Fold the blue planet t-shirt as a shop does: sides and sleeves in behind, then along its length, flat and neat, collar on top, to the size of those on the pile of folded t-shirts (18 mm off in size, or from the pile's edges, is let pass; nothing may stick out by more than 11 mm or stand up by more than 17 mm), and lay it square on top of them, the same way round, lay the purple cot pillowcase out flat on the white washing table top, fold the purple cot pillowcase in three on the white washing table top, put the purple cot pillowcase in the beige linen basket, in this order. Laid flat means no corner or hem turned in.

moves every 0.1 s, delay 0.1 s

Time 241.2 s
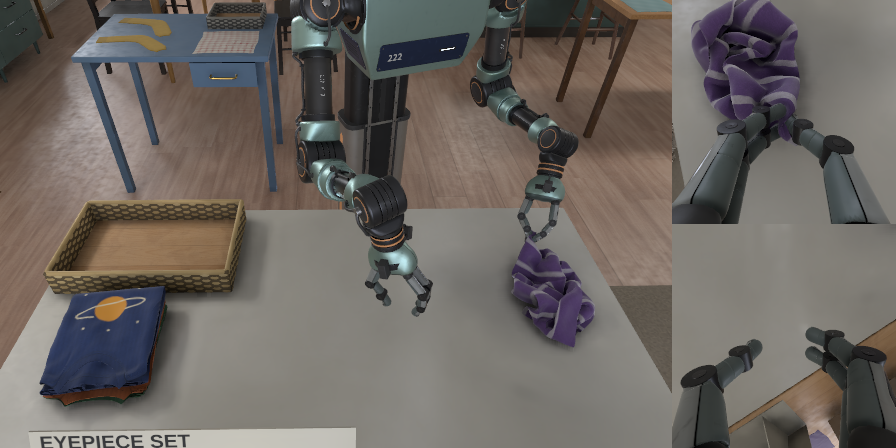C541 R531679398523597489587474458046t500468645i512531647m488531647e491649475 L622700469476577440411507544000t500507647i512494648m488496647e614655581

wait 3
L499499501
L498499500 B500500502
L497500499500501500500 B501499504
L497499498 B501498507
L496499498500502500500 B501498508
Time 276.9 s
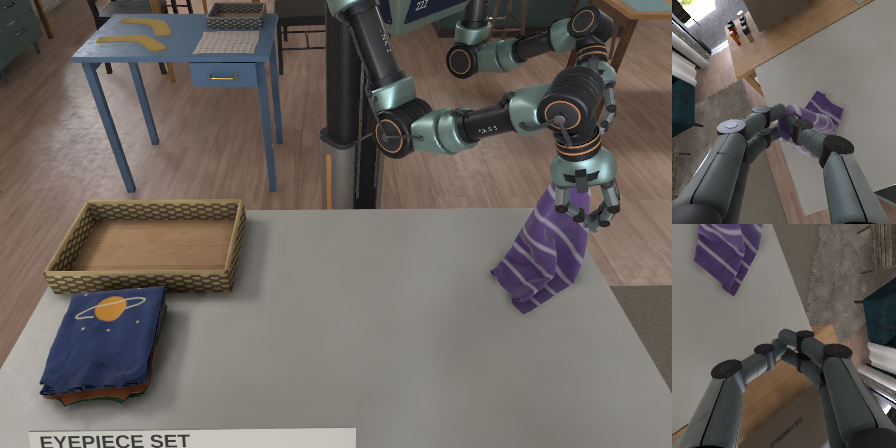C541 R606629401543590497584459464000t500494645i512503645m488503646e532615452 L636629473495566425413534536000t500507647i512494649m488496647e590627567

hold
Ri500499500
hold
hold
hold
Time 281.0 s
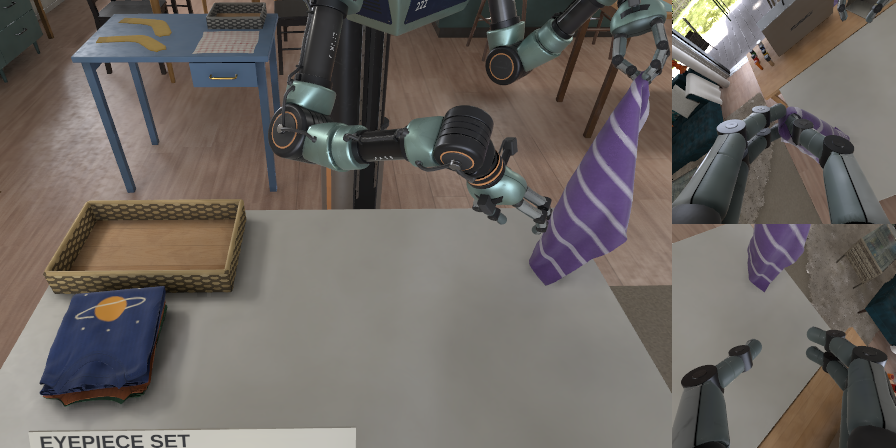C541 R577633405559578520570462440048t500467646i512532647m488532647e484612441 L643592463498562421422549540000t500507647i512494649m488496647e609620543

R484501504506502497500 L504479497499501498500
R485501503505502497500 L504480497499501498500
R486501503504502497500 L503482497499501498500
R488501503504501498500 L503485498499501498500
R490500503503501498500 L502487499
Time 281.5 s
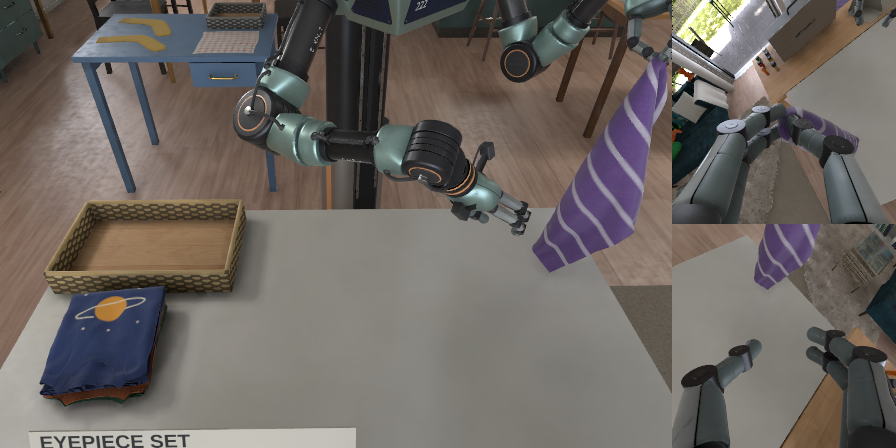C541 R569634406563573525566465434048t500467646i512532647m488532647e470604439 L645583460499561420425552541000t500507647i512494649m488496647e616616536

R494500502502501499500 L501491500
hold
hold
hold
hold
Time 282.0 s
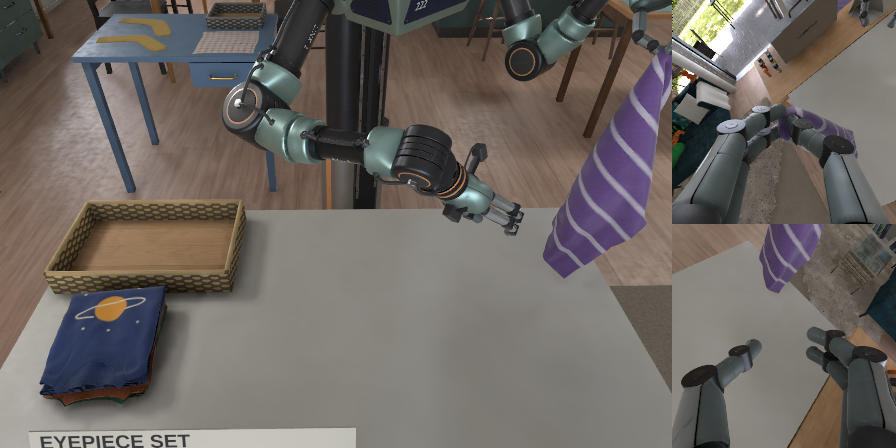C541 R567634406564572526565466433048t500467646i512532647m488532647e466601438 L645580460499560420426553541000t500507647i512494649m488496647e617614534

L500499502
R499499503 L501499503
hold
hold
hold
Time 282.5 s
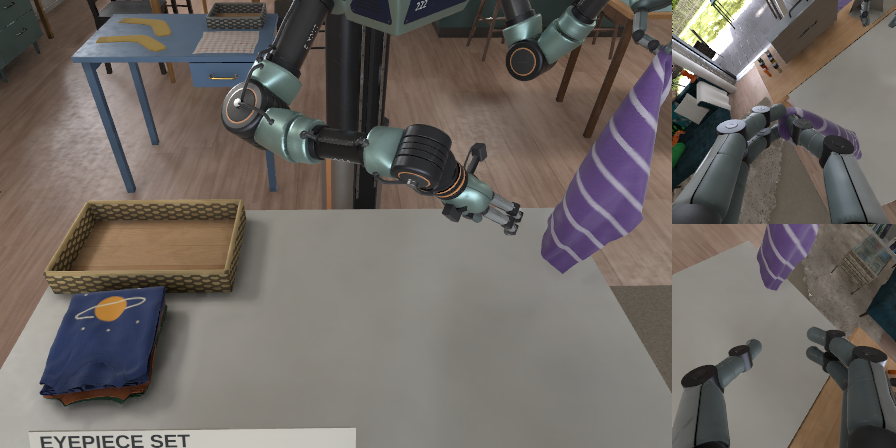C541 R567634407564572526565466433048t500467646i512532647m488532647e465601438 L646580460499560420426553541000t500507647i512494649m488496647e618614534

hold
hold
hold
hold
hold
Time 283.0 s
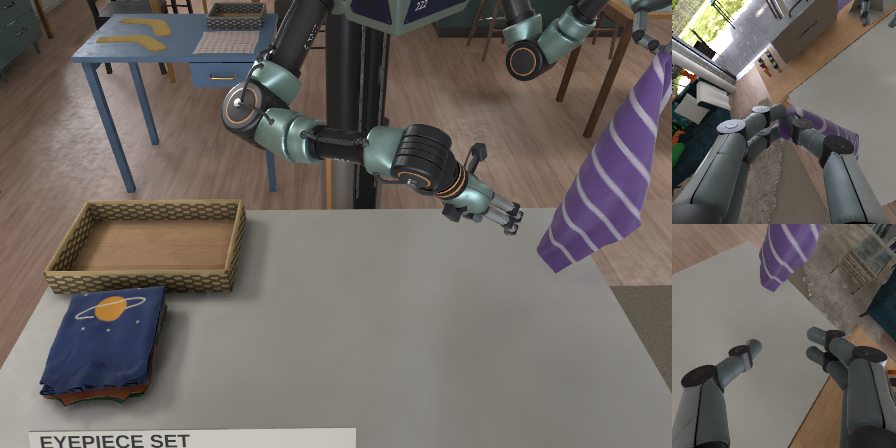C541 R567634407564572526565466433048t500467646i512532647m488532647e465601438 L646580460499560420426553541000t500507647i512494649m488496647e618614534

hold
hold
hold
hold
hold
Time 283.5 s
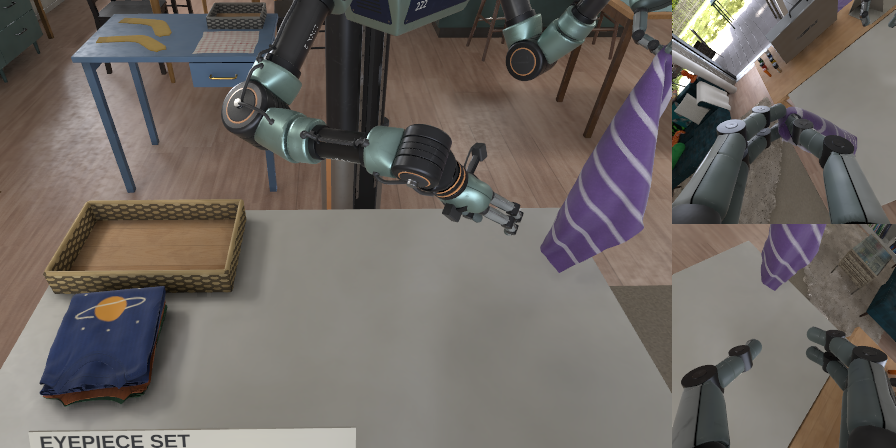C541 R567634407564572526565466433048t500467646i512532647m488532647e465601438 L646580460499560420426553541000t500507647i512494649m488496647e618614534

hold
hold
hold
hold
hold
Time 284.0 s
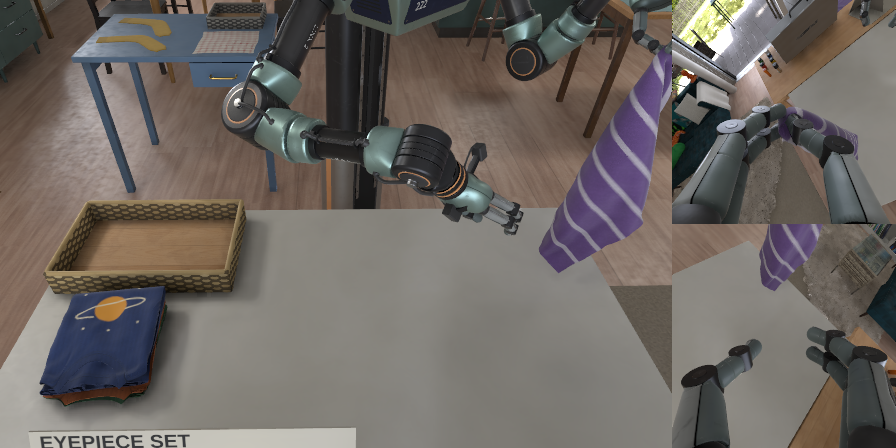C541 R567634407564572526565466433048t500467646i512532647m488532647e465601438 L646580460499560420426553541000t500507647i512494649m488496647e618614534

hold
hold
hold
hold
hold
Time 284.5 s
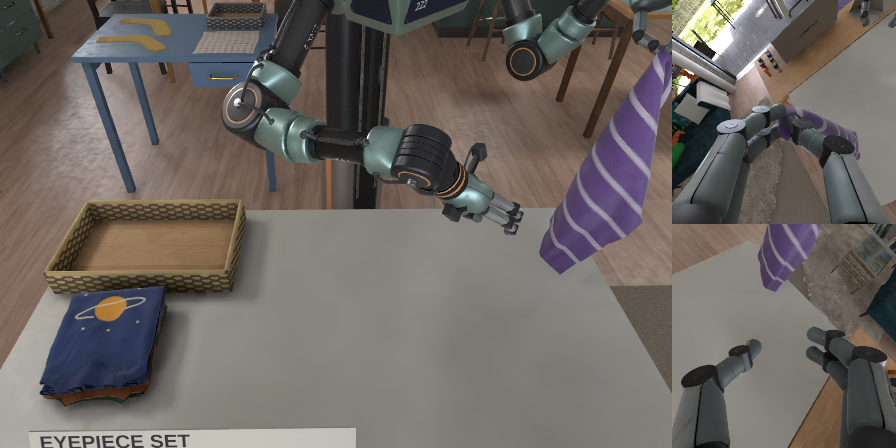C541 R567634407564572526565466433048t500467646i512532647m488532647e465601438 L646580460499560420426553541000t500507647i512494649m488496647e618614534

hold
hold
hold
hold
hold
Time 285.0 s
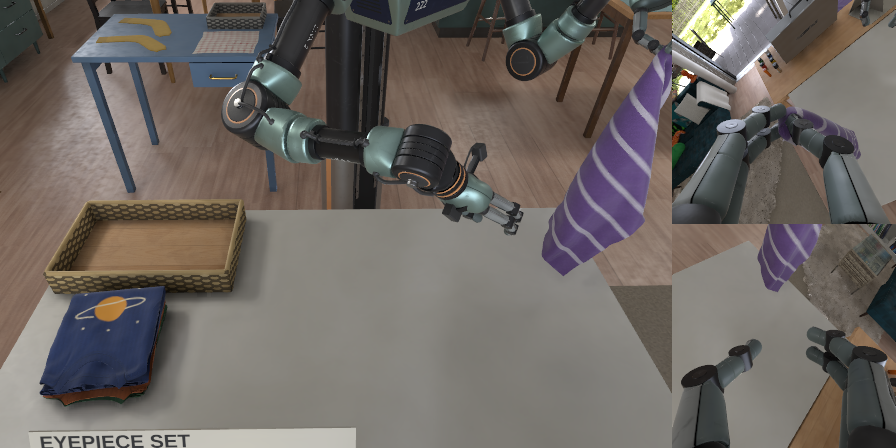C541 R567634407564572526565466433048t500467646i512532647m488532647e465601438 L646580460499560420426553541000t500507647i512494649m488496647e618614534

hold
hold
hold
hold
hold
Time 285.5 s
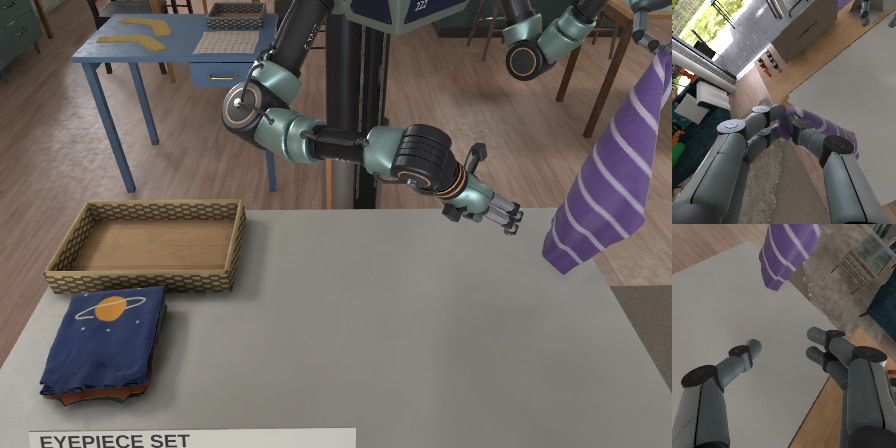C541 R567634407564572526565466433048t500467646i512532647m488532647e465601438 L646580460499560420426553541000t500507647i512494649m488496647e618614534

hold
hold
hold
hold
hold
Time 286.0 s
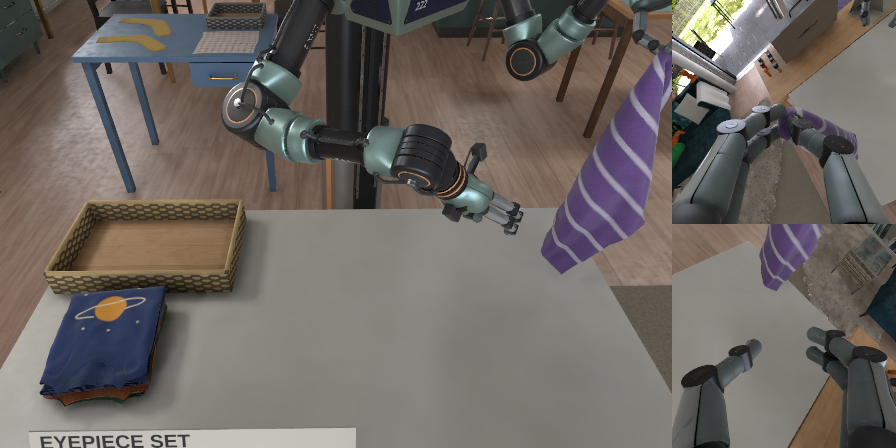C541 R567634407564572526565466433048t500467646i512532647m488532647e465601438 L646580460499560420426553541000t500507647i512494649m488496647e618614534

hold
hold
hold
hold
B498497501
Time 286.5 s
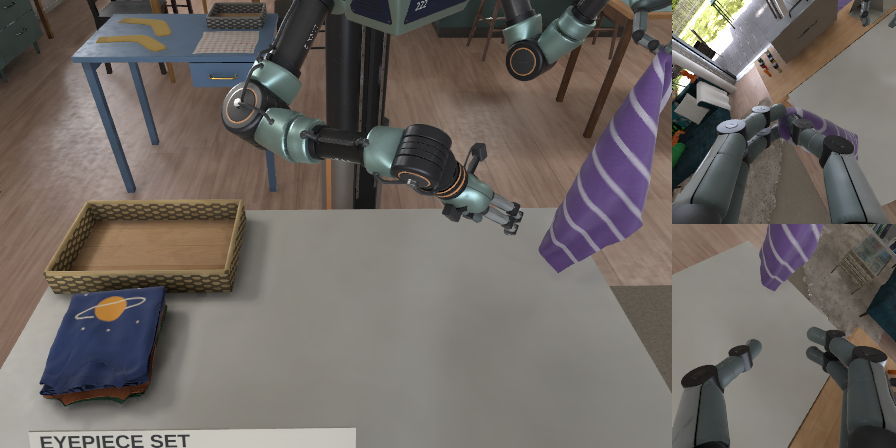C541 R567634407564572526565466433048t500467646i512532647m488532647e465601438 L646580460499560420426553541000t500507647i512494649m488496647e618614534

B492492502
B484483505
B476475507
B469467509
B463462510
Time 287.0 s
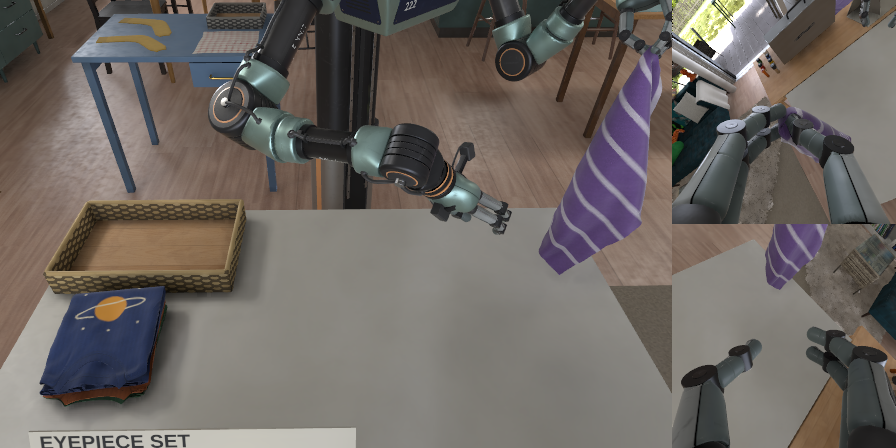C541 R560634407564572527567466434048t500467646i512532647m488532647e458601437 L638580462500560420425552540000t500507647i512494649m488496647e610614535

L496499500500500499500 B457456511
B454452512
L499499500 B452450513
L500499500 B451448514
B452450514
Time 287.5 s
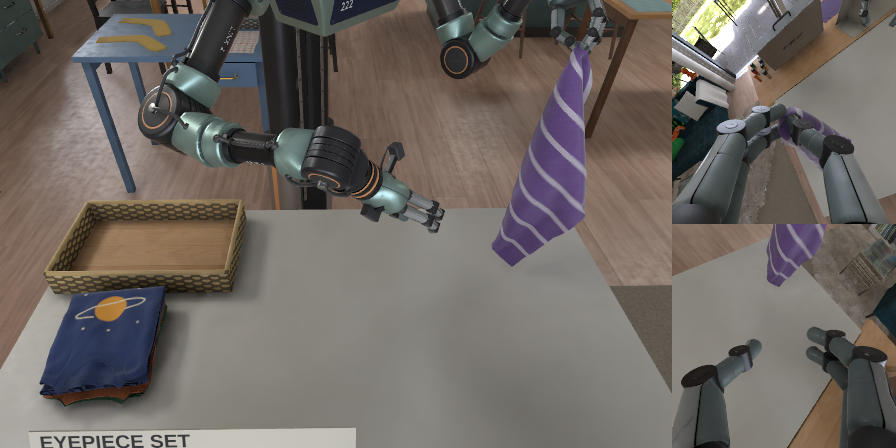C541 R532634408563572530569466436048t500467646i512532647m488532647e431601434 L607580465504560420424553537000t500507647i512494649m488496647e578614537

B452449514
B455453513
B459457511
B465464509
B470469508
